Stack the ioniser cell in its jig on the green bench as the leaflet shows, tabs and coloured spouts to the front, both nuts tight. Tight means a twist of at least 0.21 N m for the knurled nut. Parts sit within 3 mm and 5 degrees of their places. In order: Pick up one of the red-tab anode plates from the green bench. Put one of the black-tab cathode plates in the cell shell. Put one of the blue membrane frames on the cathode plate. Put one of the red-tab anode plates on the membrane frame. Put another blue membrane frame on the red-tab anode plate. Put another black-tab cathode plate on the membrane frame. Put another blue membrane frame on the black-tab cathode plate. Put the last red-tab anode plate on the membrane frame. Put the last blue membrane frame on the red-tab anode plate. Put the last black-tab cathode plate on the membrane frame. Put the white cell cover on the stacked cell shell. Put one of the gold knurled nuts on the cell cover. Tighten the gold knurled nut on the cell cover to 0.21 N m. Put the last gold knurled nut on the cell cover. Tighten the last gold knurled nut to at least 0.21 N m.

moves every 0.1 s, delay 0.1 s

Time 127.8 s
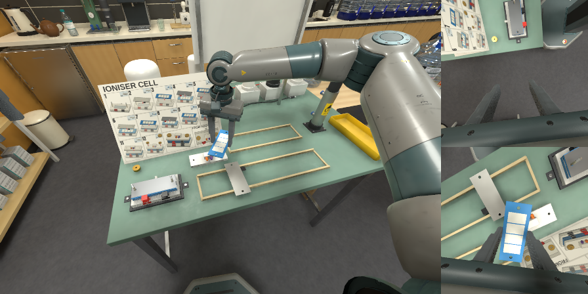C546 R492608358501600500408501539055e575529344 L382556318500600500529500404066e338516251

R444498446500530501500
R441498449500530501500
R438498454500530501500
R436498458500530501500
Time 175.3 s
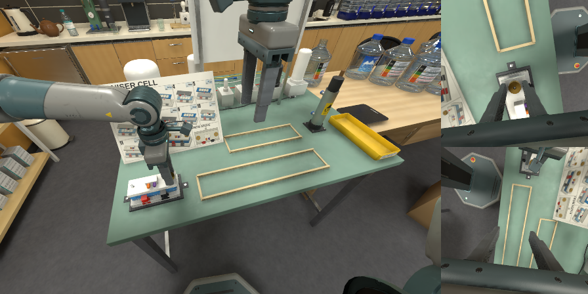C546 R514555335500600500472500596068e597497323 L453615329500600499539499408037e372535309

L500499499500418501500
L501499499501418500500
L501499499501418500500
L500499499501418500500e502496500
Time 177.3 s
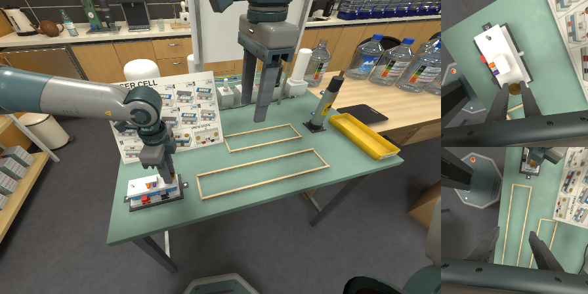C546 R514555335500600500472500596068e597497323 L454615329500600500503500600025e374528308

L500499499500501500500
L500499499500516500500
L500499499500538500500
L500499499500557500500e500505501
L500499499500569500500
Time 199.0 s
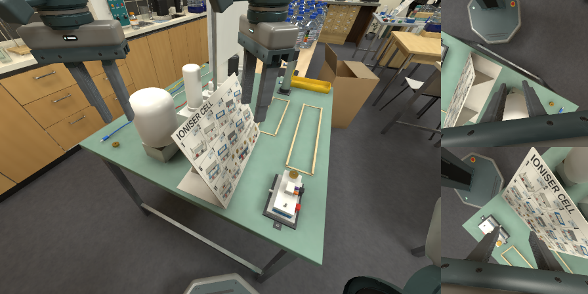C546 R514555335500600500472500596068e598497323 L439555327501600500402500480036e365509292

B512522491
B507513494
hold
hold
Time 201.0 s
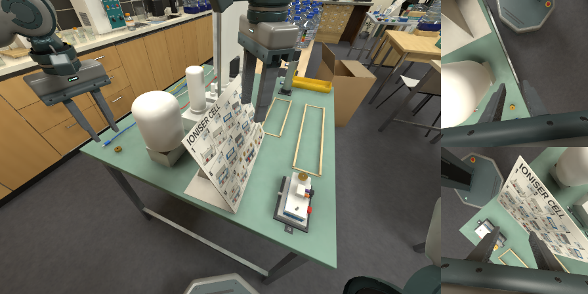C546 R514555335500600500472500596068e597497323 L415577337501600500444500417040e351521283

L456550534500449501500
L458549537500450501500
L461549541501451501500
L465549544501451501500
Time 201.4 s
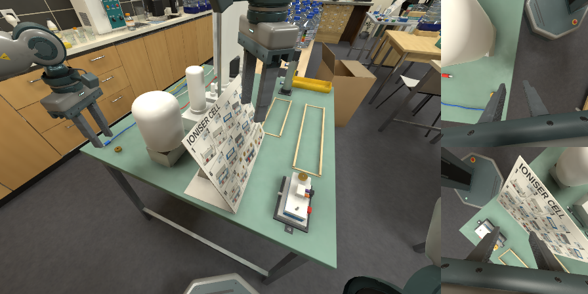C546 R514555335500600500472500596068e597497323 L401592347500600499494499400040e348528281

L468549547501451501500
L470548548501451501500
L472547547501451501500e516520526
L475545543501452501500e518519527
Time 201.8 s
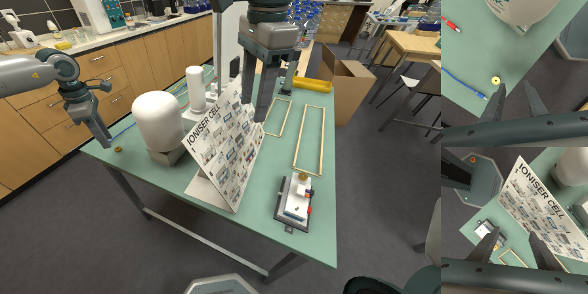C546 R514555335500600500472500596068e597497323 L390609363500600499550499413040e351536288

L481539534502461501500
L488531524502472501500
L494519513502484501500
L498509506
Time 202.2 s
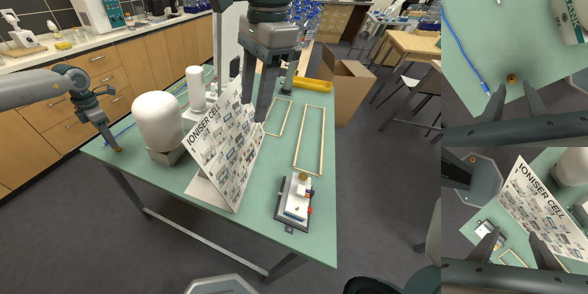C546 R514555335500600500472500596068e598497323 L385619371500600499576499435040e354540292

L500503502
hold
hold
hold
hold
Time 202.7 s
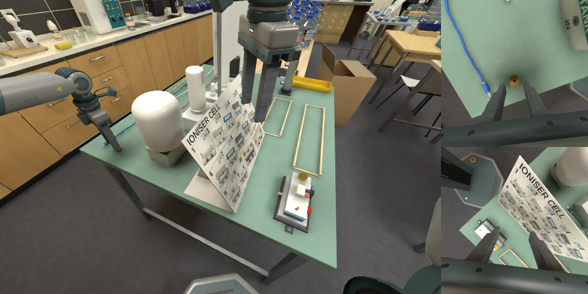C546 R514555335500600500472500596068e597497323 L384621373500600500579500438040e355541293

hold
L501498499
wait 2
L502505500
L503512501500500499500
L504519501
L503521501
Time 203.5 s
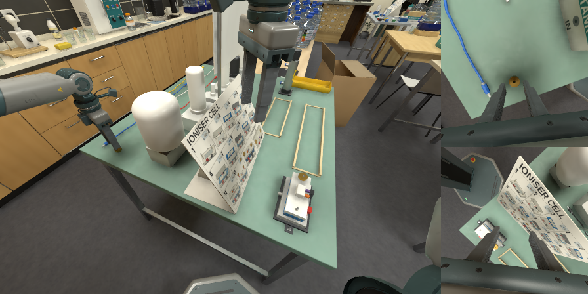C546 R514555335500600500472500596068e597497323 L385623373500600500578500438040e355543294

L503519500
L501515500
L501509499
hold
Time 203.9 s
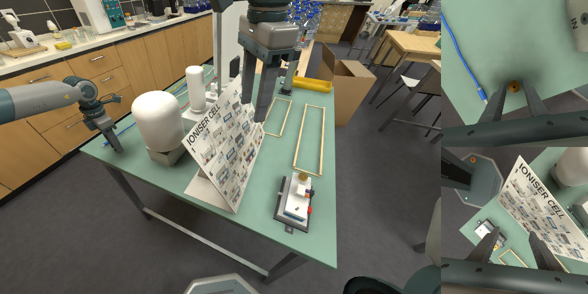C546 R514555335500600500472500596068e598497323 L385629373501600500578499438040e356545295

hold
hold
hold
L501499499500500500476
hold
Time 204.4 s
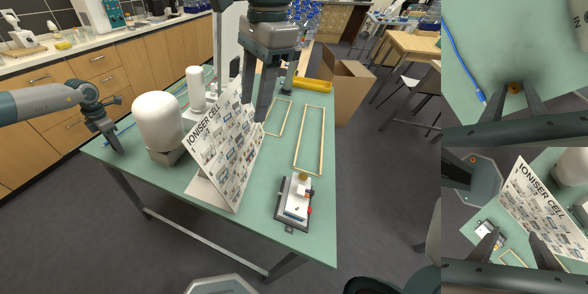C546 R514555335500600500472500596068e597497323 L385630373501600500578500438040e356546295

hold
hold
L501493499500498500500
L500483499500495500500
L501472492500485500500
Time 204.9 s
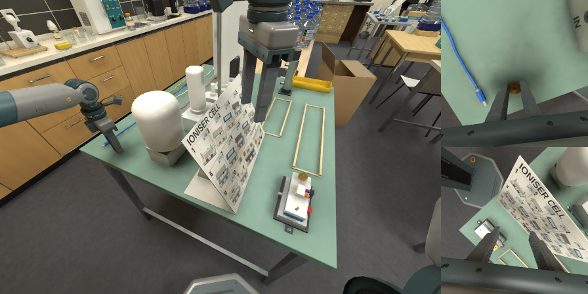C546 R514555335500600500472500596068e598497323 L385629373501600500579499439025e356545295

L501463481500470500500
L501462466500456500500e483479477
L501464453500445500500e477478467
L502470442499440500500e474480460
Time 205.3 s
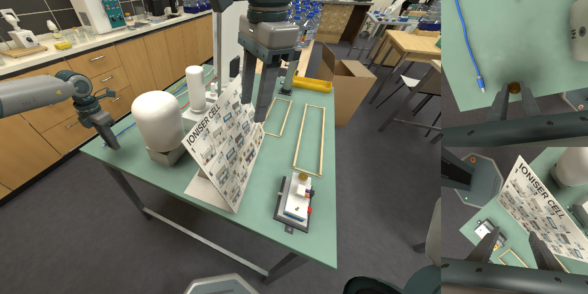C546 R514555335500600500472500596068e597497323 L386620368500600501594500465025e351539288

L502475433499437500500
L503478428499436500500
L503479425499435499500
L503479424499436499500
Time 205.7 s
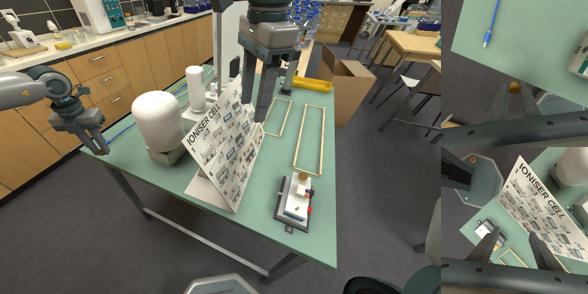C546 R514555335500600500472500596068e598497323 L386612349500600501596500529025e342535273

L503480426499438499500e478498449
L503482435498446499500e482498455
L502486447498456499500e488498465
L502490463498470500500
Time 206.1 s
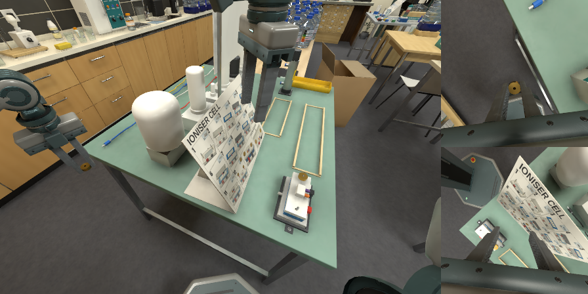C545 R514555335500600500472500596068e598497323 L387607330500600502565499576025e337535260

L501494478499482500500
hold
hold
hold
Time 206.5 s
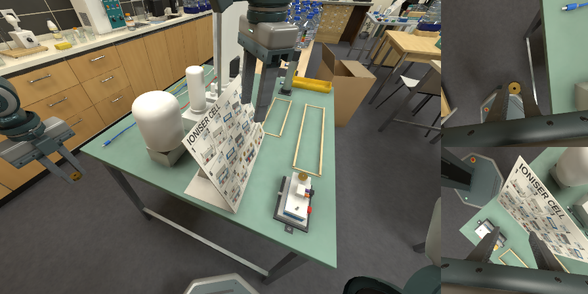C545 R514555335500600500472500596068e598497323 L387605321500600501543499590025e334535254

hold
hold
B499498500
B496493501
B491484503
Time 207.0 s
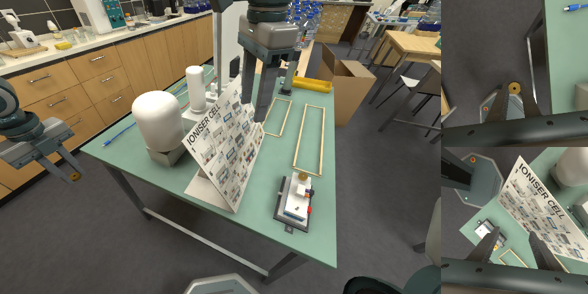C546 R514555335500600500472500596068e598497323 L387605321501600500542499591025e335535253

B487475504
L504497498 B482466505
B478458505
B474452507
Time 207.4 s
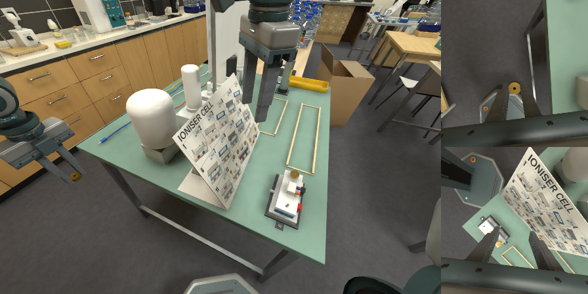C546 R515555335500600500472500596068e601497322 L388605321501600501543499590025e338535252

B472447508
B470442508
B468438508
B466436509
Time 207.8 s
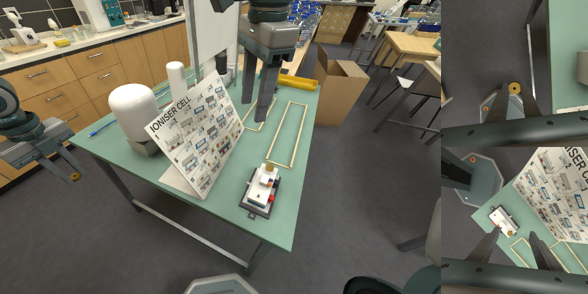C545 R514555335500600500472500596068e598497323 L387605321501600501543499590025e335535254

B466435510
B466435509
B467436509
B468439509
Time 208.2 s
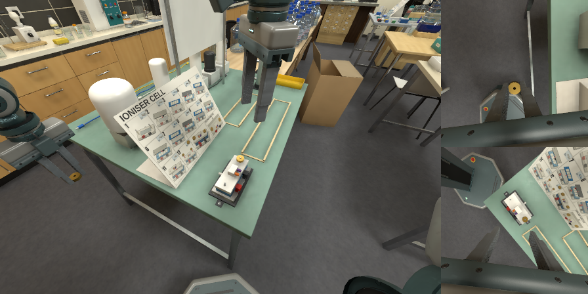C545 R514555335500600500472500596068e600497323 L387605321500600501543499590025e337535252

B471444508
B473449507
B476455506
B480462506
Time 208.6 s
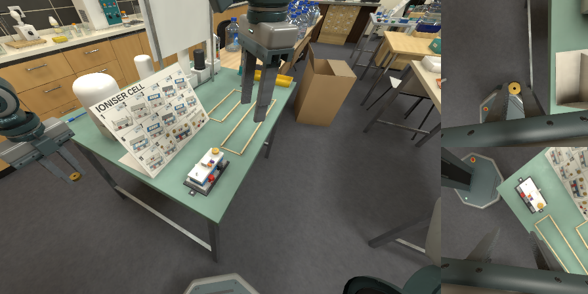C545 R514555335500600500472500596068e597497324 L387604321500600501543499591025e334535254

B484471504
B489479503
B493488502
hold
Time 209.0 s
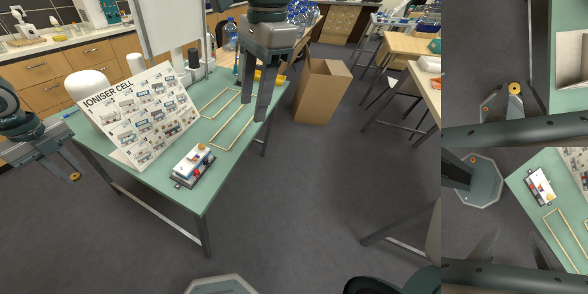C545 R514555335500600500472500596068e597497324 L387604321500600501543499591025e333535254

hold
hold
hold
hold
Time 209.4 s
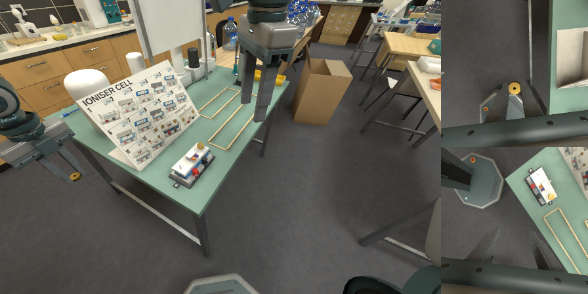C546 R514555335500600500472500596068e598497323 L387605321501600500543499591025e335535254

L513498501500499500500
L525499504500497500500
L543500509500495500500
L557499512500493500500
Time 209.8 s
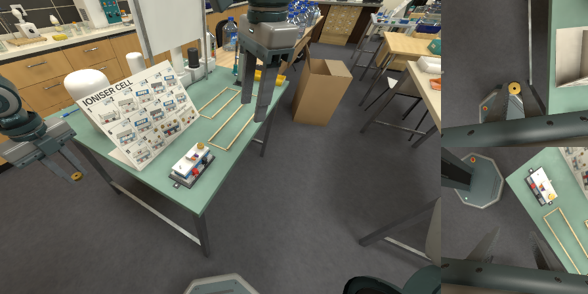C545 R514555335500600500472500596068e598497324 L391605322500600500541499591025e336534258

L568499515500492500500e530482560
L574499515500492500500e537480565
L577500515500491500500e542479566
L578500515500491500500
